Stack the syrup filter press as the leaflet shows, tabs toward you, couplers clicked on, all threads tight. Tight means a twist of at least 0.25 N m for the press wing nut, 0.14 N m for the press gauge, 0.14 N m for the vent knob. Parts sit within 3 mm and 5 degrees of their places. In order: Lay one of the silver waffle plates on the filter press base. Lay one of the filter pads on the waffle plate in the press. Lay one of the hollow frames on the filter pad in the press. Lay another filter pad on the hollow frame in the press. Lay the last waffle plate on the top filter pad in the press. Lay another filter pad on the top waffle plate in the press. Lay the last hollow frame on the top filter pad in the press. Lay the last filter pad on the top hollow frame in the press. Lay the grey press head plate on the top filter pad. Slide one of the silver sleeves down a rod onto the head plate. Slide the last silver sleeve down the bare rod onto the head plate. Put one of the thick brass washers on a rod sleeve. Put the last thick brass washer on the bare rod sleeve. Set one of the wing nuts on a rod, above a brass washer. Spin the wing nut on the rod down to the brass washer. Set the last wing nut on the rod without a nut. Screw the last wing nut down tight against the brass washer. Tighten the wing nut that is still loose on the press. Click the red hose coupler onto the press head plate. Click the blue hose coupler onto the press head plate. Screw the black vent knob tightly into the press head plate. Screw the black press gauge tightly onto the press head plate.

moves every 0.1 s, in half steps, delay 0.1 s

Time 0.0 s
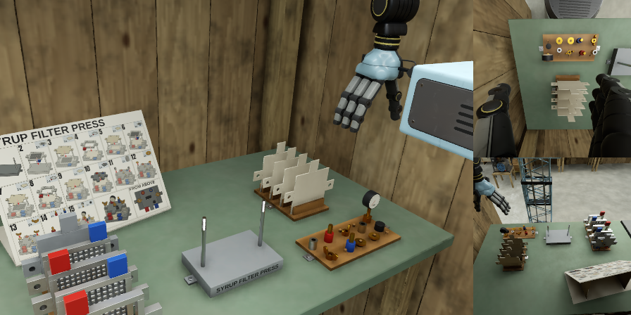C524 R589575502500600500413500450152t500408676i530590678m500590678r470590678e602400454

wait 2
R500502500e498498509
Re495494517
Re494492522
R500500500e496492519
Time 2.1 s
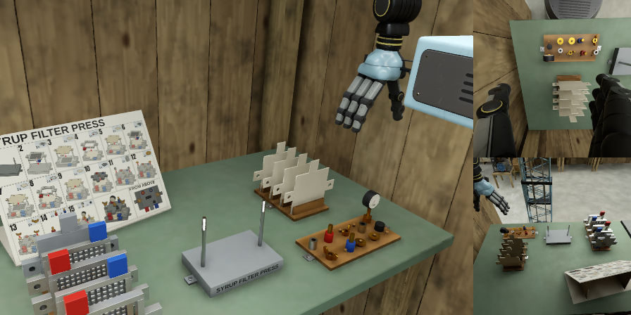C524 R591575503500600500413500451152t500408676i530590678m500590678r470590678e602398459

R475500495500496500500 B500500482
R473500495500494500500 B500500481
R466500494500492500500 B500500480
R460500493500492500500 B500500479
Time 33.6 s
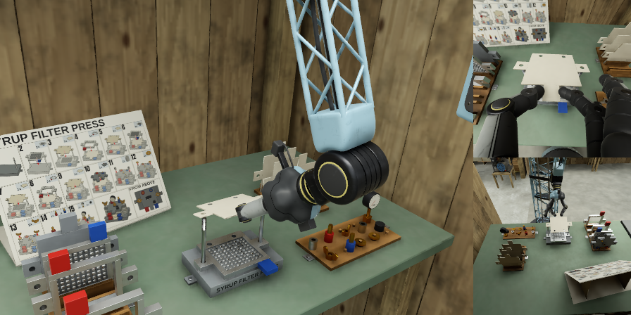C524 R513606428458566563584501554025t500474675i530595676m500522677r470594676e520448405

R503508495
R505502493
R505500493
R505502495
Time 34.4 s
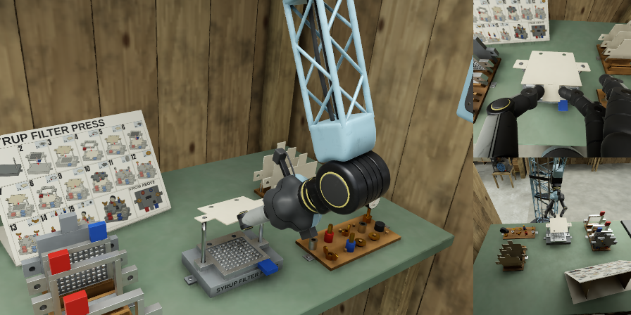C524 R514609426458566563584501554025t500474675i530595676m500522677r470594676e519452405

R498512502
R500510500
hold
hold
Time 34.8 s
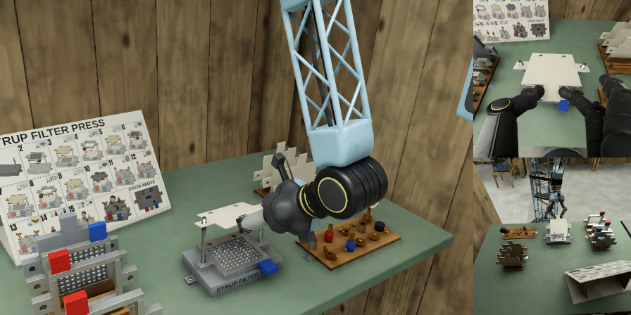C524 R514611426458566563584501554025t500474675i530595676m500522677r470594676e519454406

hold
R500518500
R500536500e489540498
R502550500e487556498
R500556500e490562500
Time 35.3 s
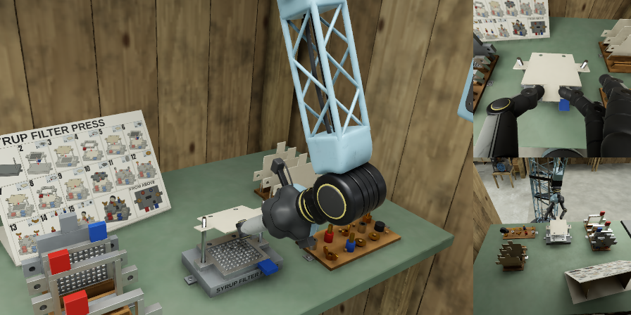C524 R514615426458566563584501554025t500474675i530595676m500522677r470594676e518458406

R500562500
R500560500
R502552498
R502546498
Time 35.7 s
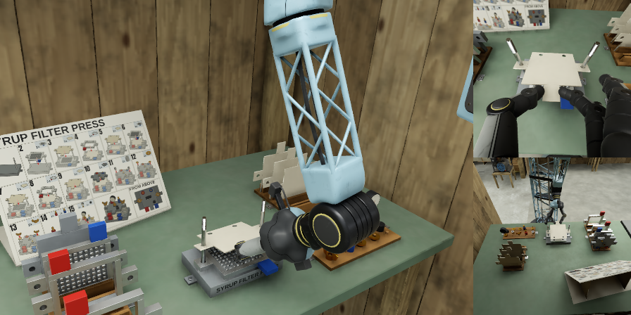C524 R514628426458566563584501554025t500474675i530595676m500522677r470594676e516472407

R500538500
R500532500500500500500e495534495
R502526498e494526491
R502524498
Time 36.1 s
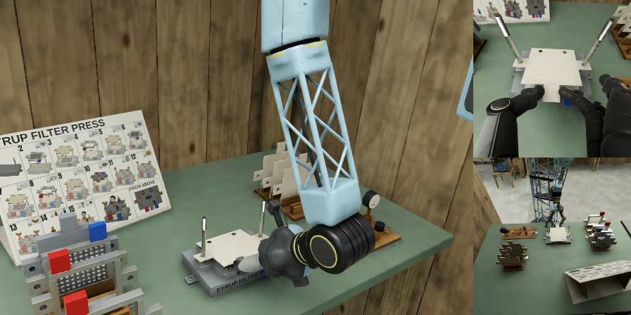C524 R514637426458565563584501554025t500474675i530595676m500522677r470594676e516482406

R502516500
hold
hold
hold
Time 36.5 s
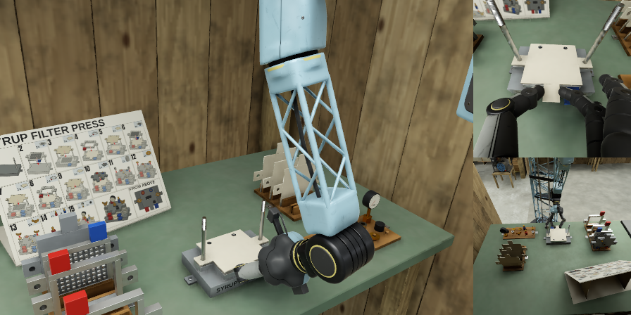C524 R515640426458565563584501554025t500474675i530595676m500522677r470594676e516484406

hold
R500500500t500513496m500480493
R500502500t500501500m500499500
Rt500499500m500501500
hold
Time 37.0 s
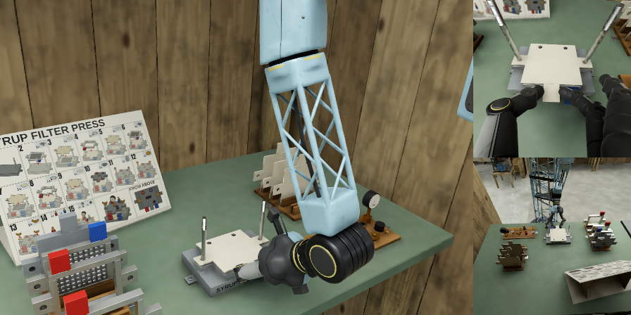C524 R514640426458565563584501554027t500472675i530595676m500523677r470594676e516484406

Rt500500499m500501500
R500498500i500502499r500502499
R502484500t500497500m500505501
R502466498t500498500i500507497r500507497
R504436497493500495500t500494500i500511494m500508500r500512494e507422505
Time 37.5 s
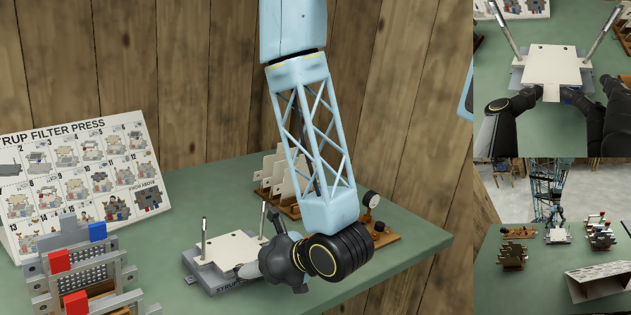C524 R515637426458565563584501554033t500470675i530596675m500526677r470596675e516481406

R504416497488500492500t500497501i500518489m500503501r500519489
R500412502482500489500t500494501i500516490m500505501r500519488e544366536
R501422504477500486500t500492501i500513491m500507501r500515489e573366561
R500426508477500484500t500489500i500510492m500510500r500509493e593368572
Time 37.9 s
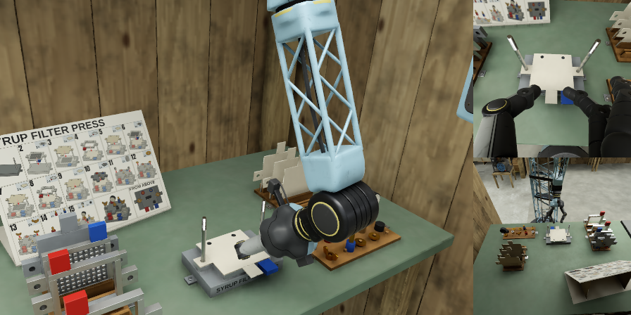C524 R515621425463574556584501554044t500465675i530615665m500532678r470617664e524455413

R497426505472500483500t500498500i500507494m500502500r500506495e601374560
R485426499468498482500t500497500i500505496m500502500e600374542
R480426494464496481500t500496500m500504500e591378519
R466434482459494486500m500504500e574396502
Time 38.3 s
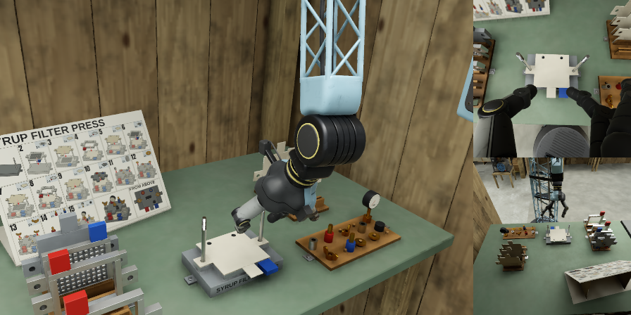C524 R514608425472586543584501554055t500459676i530623658m500537678r470624658e539435421

R441448460455488497500t500493500m500507500e552426496
R420468442452486503500t500491500m500508500e528462497
R407488432456486504500t500489500m500510500e504494497
R412500436464488501500t500488500m500511500e477510486
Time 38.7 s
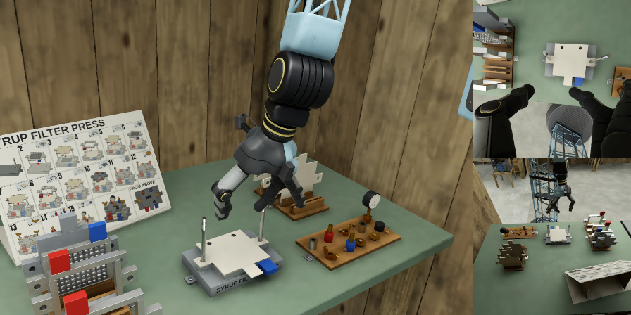C524 R500597415474596509580516557072t500451676i530624657m500546678r470624657e549419420

R431504446475490497500t500488500m500512500
R443502456482494493500t500488500m500512500
R450502461486496490500t500488500m500512500e428500420
R450502463489496488500t500488500m500511500e429502416
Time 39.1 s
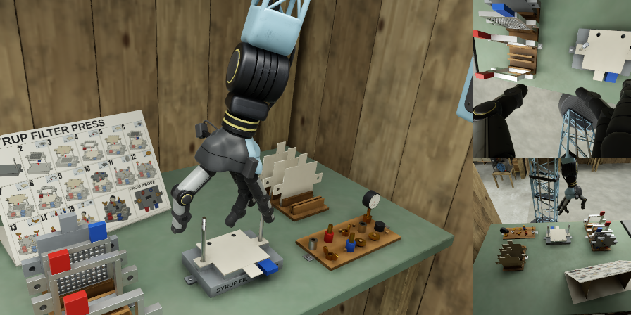C524 R486598403477597491578524558100t500437676i530624657m500560679r470624657e537420408

R453502466493498487500t500488500m500511500e432506411
R455502466497500486500t500488500m500511499e435508409
R454502462499500484500t500490500m500511499e442512413
R452502460501498484500t500491500m500509500e448516418
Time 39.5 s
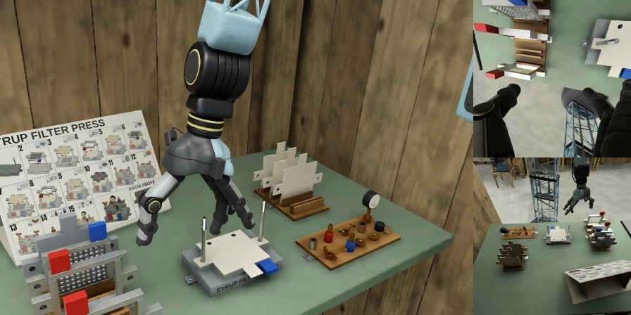C524 R477598397485598487579520558124t500425676i530624657m500573679r470624657e526421394

R442504452505500485500t500493500m500505500e446520409
R427504441510504486500t500497500e443524397
R420504432514504487500e448528390
R422506432518504490500e454530389
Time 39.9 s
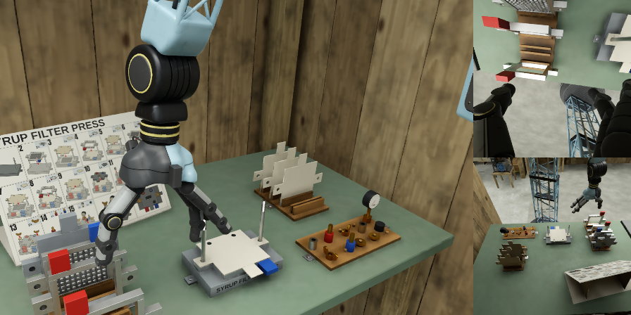C524 R465599387496599489581509558142t500416676i530624657m500581678r470624657e515425376

R434504443517504495500e465526405
R454502460512504498500e477520431
R475502478506502499500e488512460
R490500492e495506485
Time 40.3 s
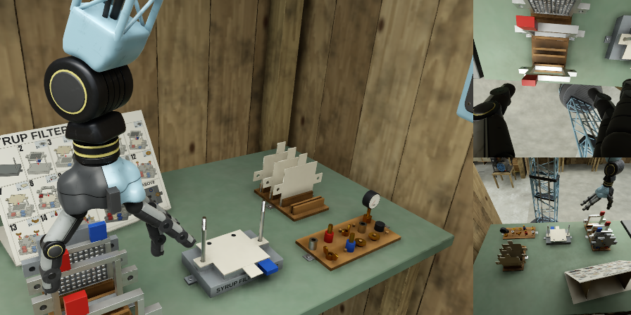C524 R451600375502600501583498555141t500416676i530624657m500581678r470624657e507432355

Re499500496
hold
hold
R502508500
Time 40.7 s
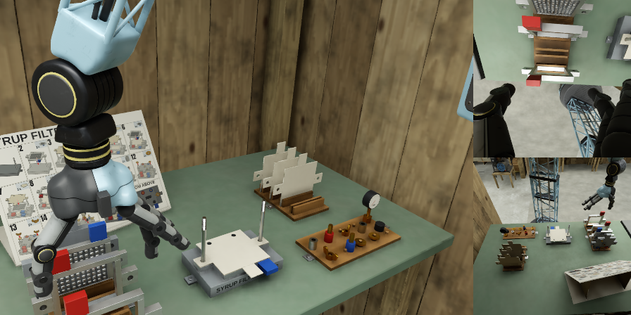C524 R450600374502600501583498556141t500416676i530624657m500581678r470624657e507432354

R500520502t500502500
R500538500m500499500
R500552500m500499500
R500560500t500501500m500498500
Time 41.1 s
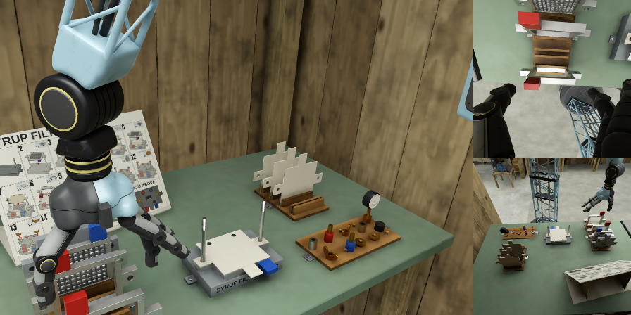C524 R450606374502600501583498556139t500418676i530624657m500580678r470624657e505435355

R500558500t500504501i500497502m500493502r500498502
R500548500t500501500i500500499m500499500r500501499
R500538500t500502501i500501500m500497501r500499500
R500524500t500507502i500497503m500489502r500496503
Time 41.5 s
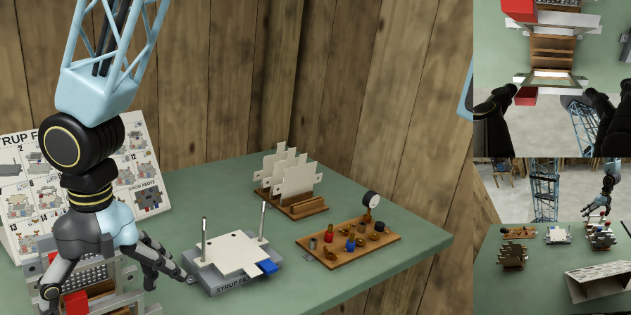C524 R450618374502600501583498556133t500420676i530623658m500577679r470624658e502446355

R502510500t500502499i500501499m500499499r500501499
R502502500t500504499m500499499
Rt500500499m500503499
R500502500t500510502i500498502m500483502r500497503
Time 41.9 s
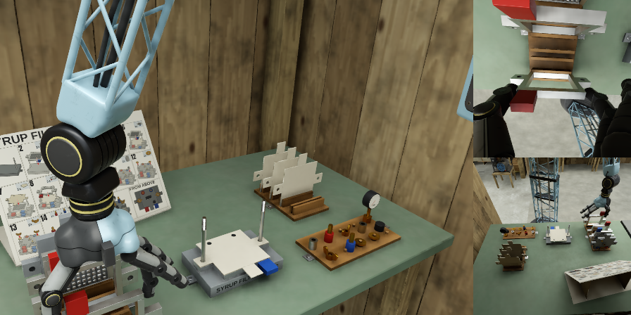C524 R450620374502600501583498556126t500423676i530623658m500573679r470624657e501448356

Rt500522503i500496504m500464501r500494505
Rt500529502i500493506m500454498r500492506
Ri500492506r500492506
Rt500532500i500492506m500453496r500492506
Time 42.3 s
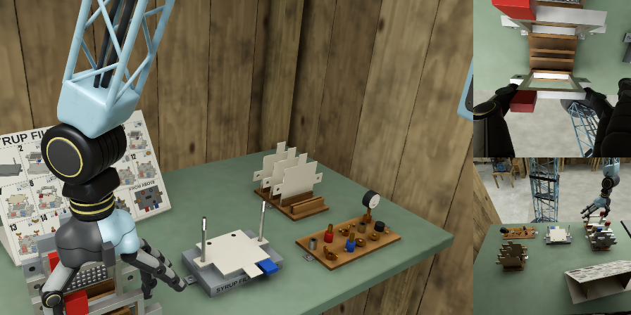C524 R450620374502600501583498556120t500426677i530619662m500569679r470617663e501449356

Ri500492505r500492505
Ri500492505r500492505
R500492500i500492505r500492505
R502480500i500492505r500492505
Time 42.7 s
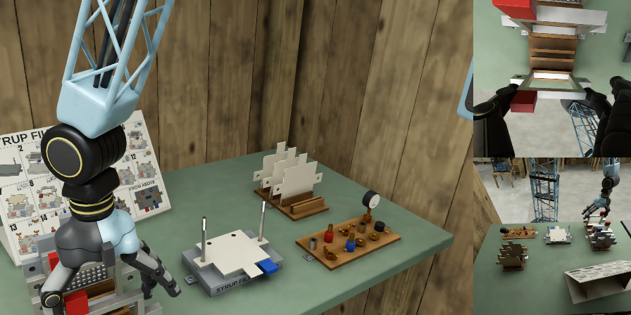C524 R450620374502600501583498556120t500427677i530609668m500570679r470608669e501449356

R500460500i500492505r500492505
R502442500i500492504r500491504e516450497
R502416500i500492504e522434496
R502396502e531416492
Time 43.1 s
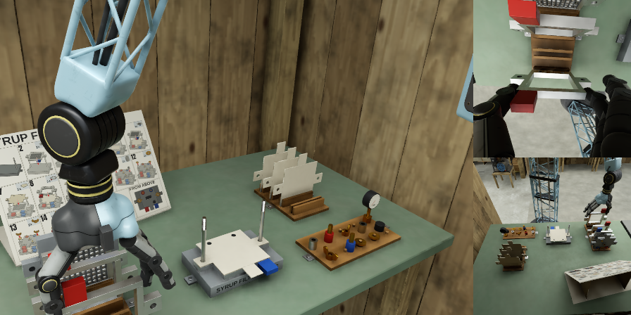C524 R450611374502600501583498556120t500427677i530599674m500570679r470597675e503442355

R502382502e537408491
R505378505e541410492
R514386520e545414503
R530402541e549424519
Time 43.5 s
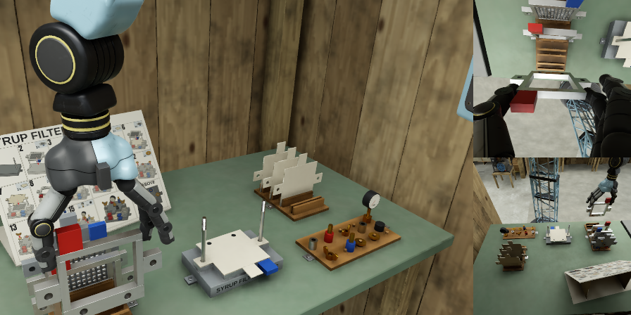C524 R450587375501600501583498556120t500427676i530595676m500570679r470595676e511424353

R549432566e544440538
R565464585e539458554
R572486596e533474565
R574498598e532484569
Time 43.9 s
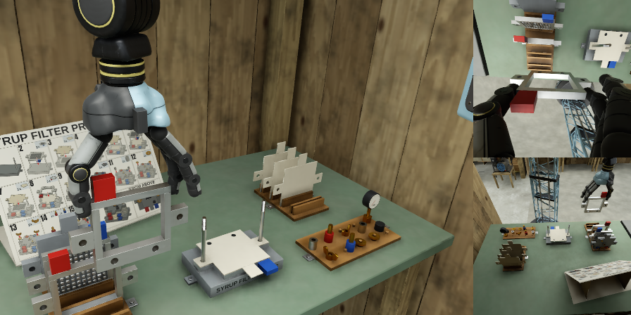C524 R461575389501600501583498556120t500427676i530595676m500570679r470595676e520410361

R574502598e532488569
R576502597e532492569
R574502596e534492571
R574502596e536494570
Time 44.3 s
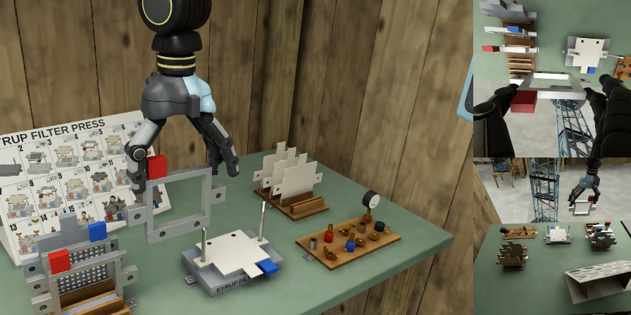C524 R477576410502600501583498556120t500427676i530595676m500570679r470595676e527408376

R574502596e538498568
R574502598e540500568
R571502592502502500500e541500565
R565500585e538502560
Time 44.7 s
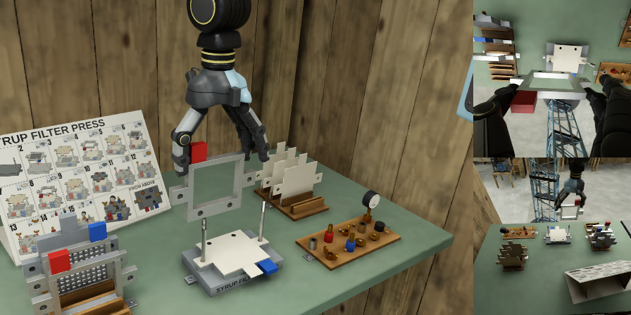C524 R494577433502600501583498555120t500427676i530595676m500570679r470595676e537407395

R552500567e531502545
R535498546e522502530
R519498523e511502516
R508498509e503500506
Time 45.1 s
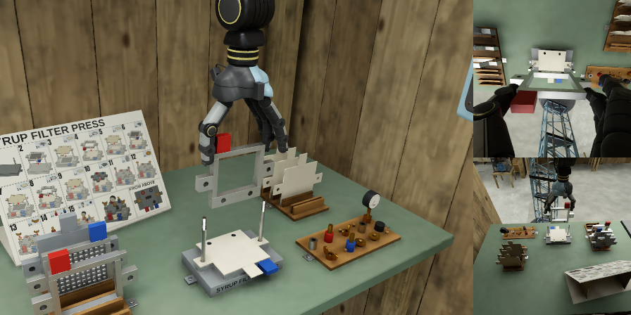C524 R502578444502600501584498555120t500427676i530595676m500570679r470595676e542407402

hold
hold
R500500500
R497512505
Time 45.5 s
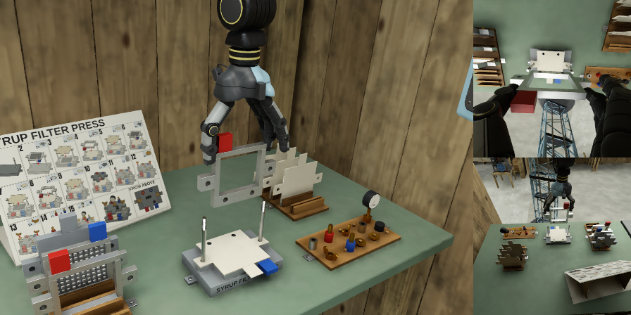C524 R503578445502600501584498555120t500427676i530595676m500570679r470595676e542408402

R490528512
R485552519500498500500
R482566522
R490568512
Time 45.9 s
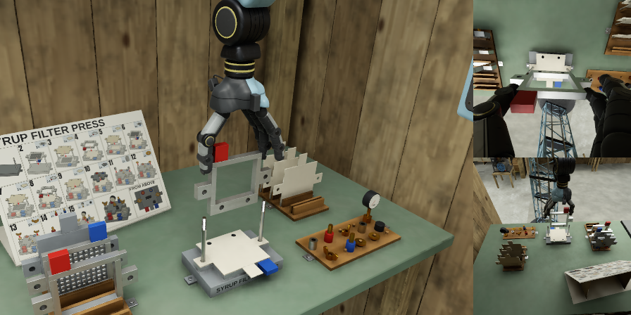C524 R500586447502600501583497556120t500427676i530595676m500570679r470595676e539413405

R501558496503500504500
R516536477510500508500
R527516462519500513500
R530508455528502519500
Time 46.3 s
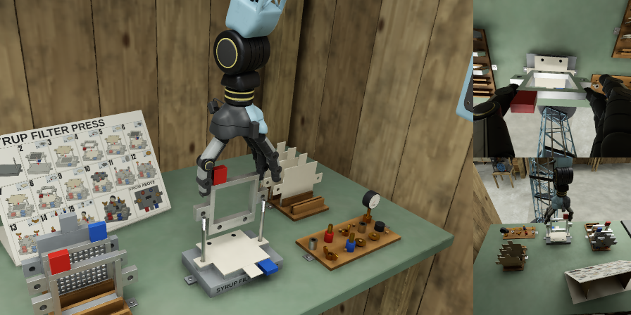C524 R501598446499600505583498556120t500427676i530595676m500570679r470595676e535423408

R532512453533502522500
R528520456533500522500
R527526460532500520500
R526526466527500515500
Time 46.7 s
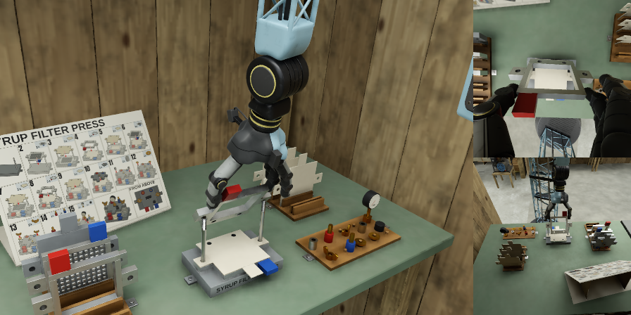C524 R506601438484595528584499555120t500427676i530595676m500570679r470595676e528421398

R521522471518500509500
R516518479507500505500
R513512485
R512512488
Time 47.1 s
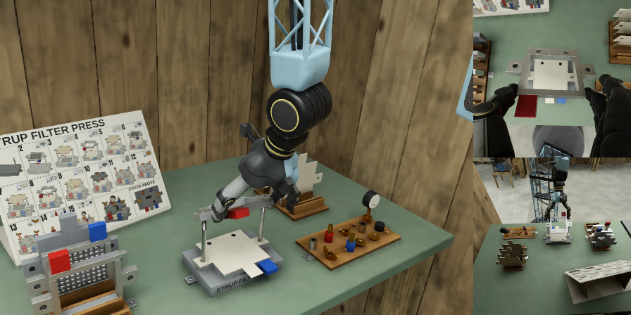C524 R509606434478590538584498554120t500426676i530595676m500570679r470595676e520428391

R510514488
R508516490e492518500
R507516493e492520500
R507512495
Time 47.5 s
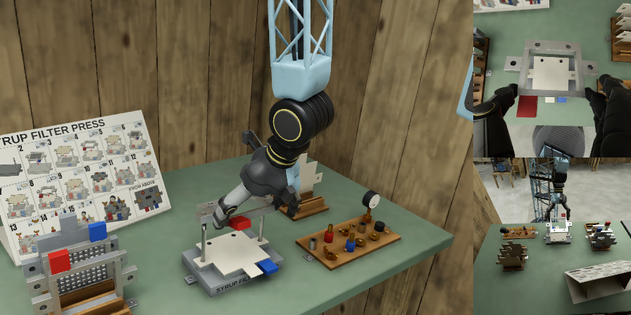C524 R510609432477590538584498554120t500426676i530595676m500570679r470595676e519431391

R505506495
hold
hold
R503514495
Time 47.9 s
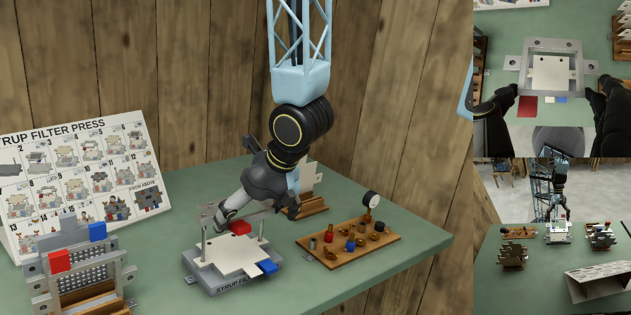C524 R510611432478590538584498554120t500426676i530595676m500570679r470595676e518433391

R504530497
R504544497
R504552497
R502556500e486560511
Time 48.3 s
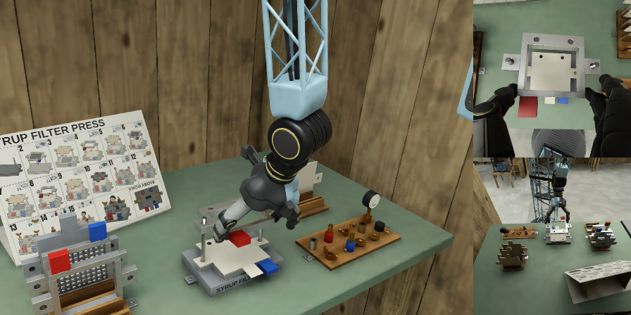C524 R510618432478590538584498554120t500427676i530595676m500570679r470595676e516439393

R502558500
R502556498
R502554500
R502544500
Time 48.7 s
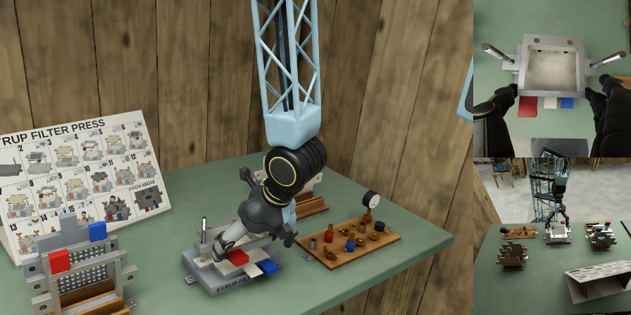C524 R510631432478590538584498554120t500427676i530595676m500570679r470595676e513451395

R502532500
R502522498e493526497
R502518500
R500510500
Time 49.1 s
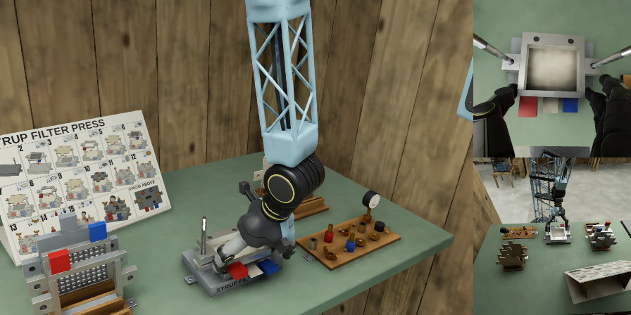C524 R510638432478590538584498555120t500427676i530595676m500570679r470595676e512460396

hold
hold
hold
R500502500t500523501m500464499
Rt500508501m500488501
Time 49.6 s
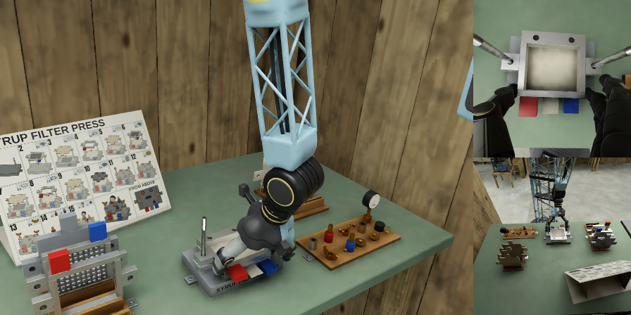C524 R510638432478590538584497554120t500427676i530595676m500570679r470595676e511461395

Rt500499500m500500501
Rm500500501
Rt500499500m500500501
R502498500t500499500
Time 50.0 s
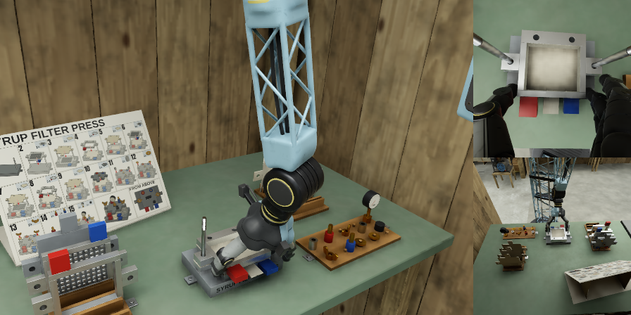C524 R510639432478590538584498554125t500425676i530595676m500573679r470595676e511461396

R502484500t500497501i500502499m500502500r500502499
R502466500t500499501i500529481m500497500r500529482
R500436500t500512503i500524486m500478501r500524486
R500414500t500517503i500508495m500471501r500508496e516414487
